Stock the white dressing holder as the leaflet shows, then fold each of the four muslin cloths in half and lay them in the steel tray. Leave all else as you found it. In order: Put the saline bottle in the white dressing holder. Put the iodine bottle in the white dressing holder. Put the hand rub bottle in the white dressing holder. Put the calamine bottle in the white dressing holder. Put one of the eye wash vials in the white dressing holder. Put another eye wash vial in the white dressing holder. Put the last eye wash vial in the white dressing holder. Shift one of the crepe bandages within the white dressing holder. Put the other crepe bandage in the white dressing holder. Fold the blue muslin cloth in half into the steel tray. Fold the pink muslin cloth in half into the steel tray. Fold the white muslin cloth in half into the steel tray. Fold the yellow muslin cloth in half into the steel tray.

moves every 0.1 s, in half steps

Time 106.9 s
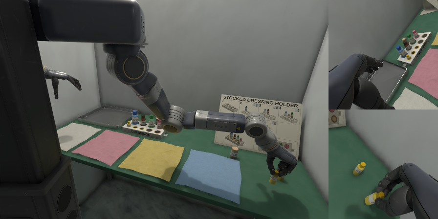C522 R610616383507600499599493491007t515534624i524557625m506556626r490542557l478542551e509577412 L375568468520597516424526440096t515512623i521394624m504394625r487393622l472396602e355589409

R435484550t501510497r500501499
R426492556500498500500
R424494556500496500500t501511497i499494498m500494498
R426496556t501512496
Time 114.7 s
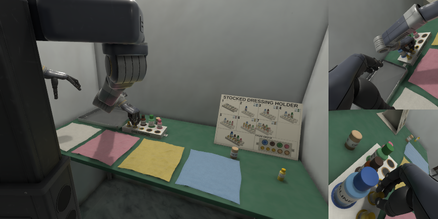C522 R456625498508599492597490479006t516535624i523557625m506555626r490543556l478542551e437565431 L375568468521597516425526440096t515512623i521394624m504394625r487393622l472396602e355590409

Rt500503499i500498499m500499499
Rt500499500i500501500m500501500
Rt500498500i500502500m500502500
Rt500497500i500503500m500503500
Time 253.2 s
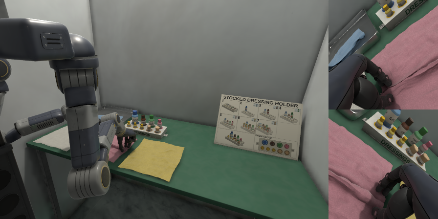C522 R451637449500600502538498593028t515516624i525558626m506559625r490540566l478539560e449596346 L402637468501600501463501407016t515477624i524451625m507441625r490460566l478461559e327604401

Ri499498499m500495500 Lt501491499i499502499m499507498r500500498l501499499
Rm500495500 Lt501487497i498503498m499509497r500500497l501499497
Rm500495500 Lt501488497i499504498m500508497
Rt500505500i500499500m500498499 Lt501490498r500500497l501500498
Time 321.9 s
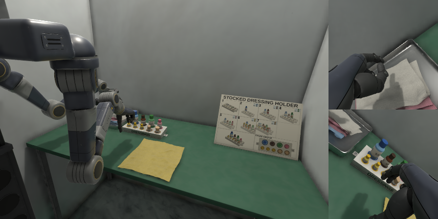C522 R451612462504599511533489594080t515499624i524594626m506594625r490540566l478539560e436605367 L414619549502600508467509406000t533422595i529390621m505460564r490463558l478463554e360588457

R578508450492500503500 L537540505498500500500
R578508450492500503500e492496487 L533542506496500500500
R578510448492500501500 L531542506496500500500
R576510448492500501500 L531542506498500500500
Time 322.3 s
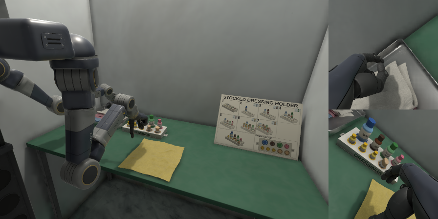C522 R469614451502600505533495594080t515499624i524594626m506594625r490540566l478539560e434604362 L422629550502600506467506406000t533422595i529390621m505460564r490463558l478463554e364583460

R560506460494500503500 L525532505498500500500
R526502481 L510514501
hold
hold
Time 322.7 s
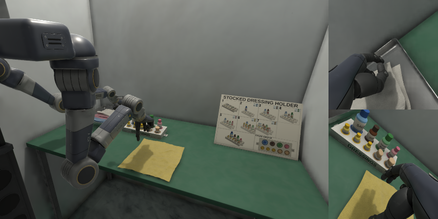C522 R474615447501600503533497594080t515499624i524594626m506594625r490540566l478539560e432604364 L424632551502600505467505406000t533422595i529390621m505460564r490463558l478463554e367580461

hold
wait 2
R498500500 L496498500
hold
R498500500
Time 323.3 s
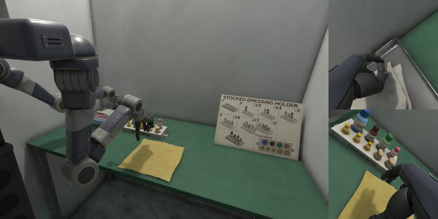C522 R474615447501600503533497594080t515499624i524594626m506594625r490540566l478539560e432604364 L424632551502600505467505406000t533422595i529390621m505460564r490463558l478463554e366581461

hold
hold
R498498498 L498510498
L498522496
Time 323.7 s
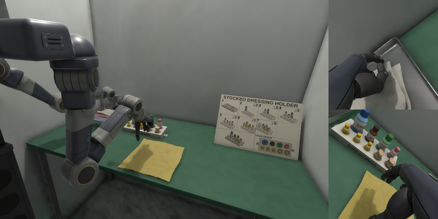C522 R474615447501600503533497594080t515499624i524594626m506594625r490540566l478539560e432604364 L424634551502600505467505406000t533422595i529390621m505460564r490463558l478463554e366581461

L498522498
L500518498
L500512498
L500510496
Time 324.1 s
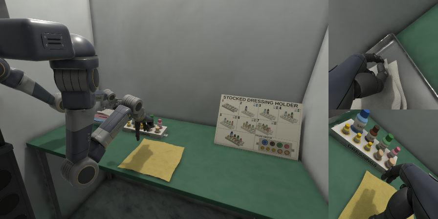C522 R474615447501600503533497594080t515499624i524594626m506594625r490540566l478539560e432604364 L424638551502600505467505406000t533422595i529390621m505460564r490463558l478463554e367580462

L501504496
L505502493
L509502491
L511500489
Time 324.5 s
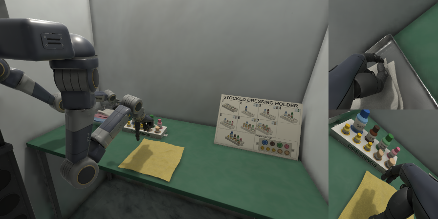C522 R474615447501600503533497594080t515499624i524594626m506594625r490540566l478539560e432604364 L426638550502600505467506406000t533422595i528389621m505460564r490463558l478463554e367580461

L510500487
L508500487
L507500489i501502501
L505500491
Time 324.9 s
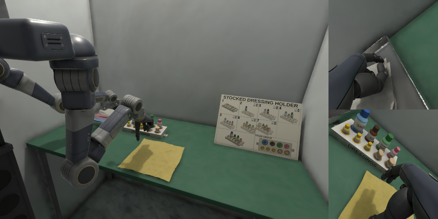C522 R474615447501600503533497594080t515499624i524594626m506594625r490540566l478539560e432604364 L428638548502600505467506406000t533422595i529389621m505460564r490463558l478463554e368581460

hold
Li500503501
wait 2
L498492498
L498484496
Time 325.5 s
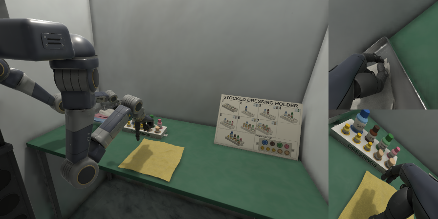C522 R474615447501600503533497594080t515499624i524594626m506594625r490540566l478539560e432604364 L428638547502600505467505406000t533422595i529391622m505460564r490463558l478463554e368581460

L495468495
L491454491i500499500
L484444482
L479444474i500499499
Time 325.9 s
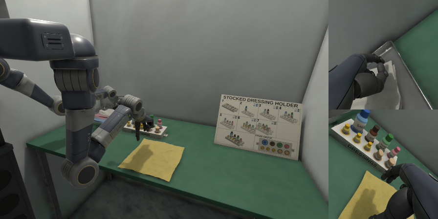C522 R474615447501600503533497594080t515499624i524594626m506594625r490540566l478539560e432604364 L427629545502600505467505406000t533422595i529391622m505460564r490463558l478463554e366584458

L484462484
L493486495
hold
hold
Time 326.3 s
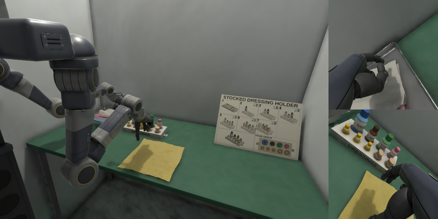C522 R474615447501600503533497594080t515499624i524594626m506594625r490540566l478539560e432604364 L425624543502600505467505406000t533422595i529391621m505460564r490463558l478463554e365586456

hold
hold
Lt500502502m500500501
Lt499516516i498501501m500501512r500500501
Lt494543529i496502502m500490540r500499503l500500501
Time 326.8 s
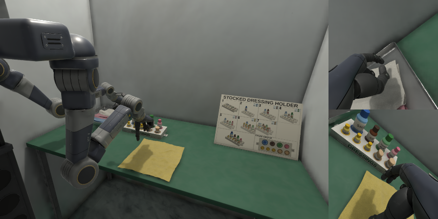C522 R474615447501600503533497594080t515499624i524594626m506594625r490540566l478539560e432604364 L425624543502600505467505406000t532431605i528391622m505462572r490463559l478463554e365586456

Lt489568527i495505503m500459556l501499503
Lt486571513i497504503m502436545r500498505
Lt487550500i498502501m501445519l501499504
Ll500499503
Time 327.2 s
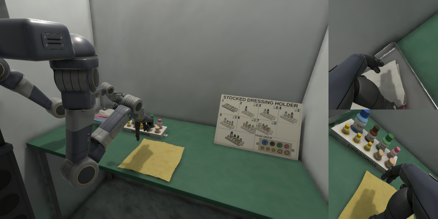C522 R474615447501600503533497594080t515499624i524594626m506594625r490540566l478539560e432604364 L425624543502600505467505406095t517507625i524395624m506399626r490461564l479462559e365586456

Lm500490499r500499502l500500501
Li500499500l500499501
hold
L488486483504500500500t500492501i500509501m500510500
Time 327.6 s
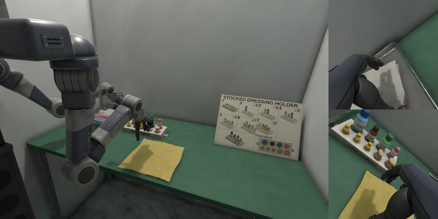C522 R474615447501600503533497594080t515499624i524594626m506594625r490540566l478539560e432604364 L425624543502600505467505406096t515512623i523394624m506394625r490460566l478461560e365586456

L468466458508500497500t500489501i500508501m500512500
L454452441511500495500t500493500i500507500m500505500
L448448436512500497500t500498500i500501500m500501500
L451454432510500497500t500492501i500506501m500505500r500500499l501500499
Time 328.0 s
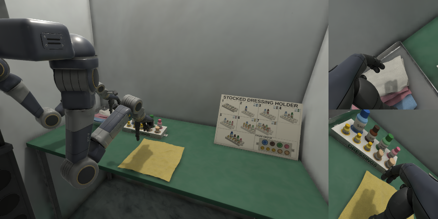C522 R474615447501600503533497594080t515499624i524594626m506594625r490540566l478539560e432604364 L415614531505599514467515407084t515502624i523403625m506403625r490460566l478461560e357595446

L460466424506500497500t500498500i500503500m500503500r500500501
L471480415502500500500r500500501
L479490410
L482494407498500502500
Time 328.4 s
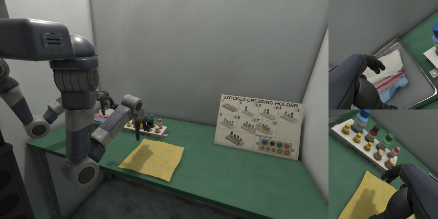C522 R474615447501600503533497594080t515499624i524594626m506594625r490540566l478539560e432604364 L409610513505599516467517407079t515500624i523406625m506406625r490460566l479461559e350602434

L484496407496500502500
L487498409
L490498406496500500500
L503502409494500501500
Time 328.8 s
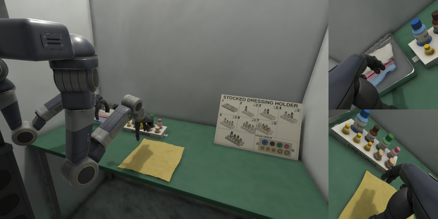C522 R474615447501600503533497594080t515499624i524594626m506594625r490540566l478539560e432604365 L407610492505599514467515407079t515500624i523406625m506406625r490460566l479461559e343605424

L524508416492500503500
L540512420491500505500
L549514423489500505500
L551514427488500503500
